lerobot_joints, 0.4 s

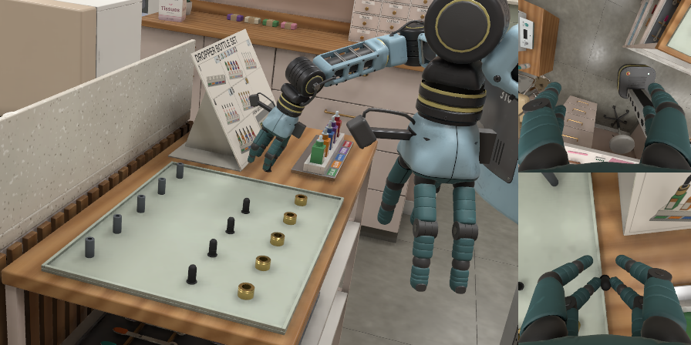R joints 97 92 -113 118 -115 65 -31, 434 -433 922, 31 -14 -94, -43 -90 0, 29, tips 19 -23 131, 19 23 131, -19 14 133, -19 -12 132. L joints 162 85 -133 112 -74 115 -62, 357 401 1163, 0 0 -100, 0 -100 0, 112, tips 19 66 131, 19 -66 131, -19 -66 131, -19 66 131. Torso joints 725. Base. Camera 585 973 1459, -10 -92 -38, -99 6 10
{"right_j1.pos": 97.4, "right_j2.pos": 91.5, "right_j3.pos": -112.8, "right_j4.pos": 118.2, "right_j5.pos": -115.0, "right_j6.pos": 65.2, "right_j7.pos": -31.1, "right_grip.pos": 26, "right_thumb_x.pos": 18.6, "right_thumb_y.pos": -22.8, "right_thumb_z.pos": 130.8, "right_index_x.pos": 18.6, "right_index_y.pos": 22.5, "right_index_z.pos": 131.3, "right_middle_x.pos": -18.6, "right_middle_y.pos": 14.1, "right_middle_z.pos": 132.9, "right_ring_x.pos": -18.6, "right_ring_y.pos": -12.3, "right_ring_z.pos": 132.3, "left_j1.pos": 162.4, "left_j2.pos": 85.1, "left_j3.pos": -133.4, "left_j4.pos": 111.8, "left_j5.pos": -73.8, "left_j6.pos": 114.7, "left_j7.pos": -62.0, "left_grip.pos": 100, "left_thumb_x.pos": 18.6, "left_thumb_y.pos": 66.1, "left_thumb_z.pos": 131.0, "left_index_x.pos": 18.6, "left_index_y.pos": -66.1, "left_index_z.pos": 131.0, "left_middle_x.pos": -18.6, "left_middle_y.pos": -66.1, "left_middle_z.pos": 131.0, "left_ring_x.pos": -18.6, "left_ring_y.pos": 66.1, "left_ring_z.pos": 131.0, "t1.pos": 725.0, "forward.pos": 0.0, "left.pos": 0.0, "turn_left.pos": 0.0}

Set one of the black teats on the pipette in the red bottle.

{"right_j1.pos": 97.4, "right_j2.pos": 91.5, "right_j3.pos": -112.7, "right_j4.pos": 118.2, "right_j5.pos": -115.0, "right_j6.pos": 65.2, "right_j7.pos": -31.1, "right_grip.pos": 26, "right_thumb_x.pos": 18.6, "right_thumb_y.pos": -22.1, "right_thumb_z.pos": 130.8, "right_index_x.pos": 18.6, "right_index_y.pos": 22.6, "right_index_z.pos": 131.2, "right_middle_x.pos": -18.6, "right_middle_y.pos": 9.0, "right_middle_z.pos": 131.3, "right_ring_x.pos": -18.6, "right_ring_y.pos": -6.7, "right_ring_z.pos": 130.5, "left_j1.pos": 162.4, "left_j2.pos": 85.2, "left_j3.pos": -133.4, "left_j4.pos": 111.8, "left_j5.pos": -73.9, "left_j6.pos": 114.7, "left_j7.pos": -62.0, "left_grip.pos": 100, "left_thumb_x.pos": 18.6, "left_thumb_y.pos": 66.1, "left_thumb_z.pos": 131.0, "left_index_x.pos": 18.6, "left_index_y.pos": -66.1, "left_index_z.pos": 131.0, "left_middle_x.pos": -18.6, "left_middle_y.pos": -66.1, "left_middle_z.pos": 131.0, "left_ring_x.pos": -18.6, "left_ring_y.pos": 66.1, "left_ring_z.pos": 131.0, "t1.pos": 725.0, "forward.pos": 0.1, "left.pos": 0.2, "turn_left.pos": 0.0}
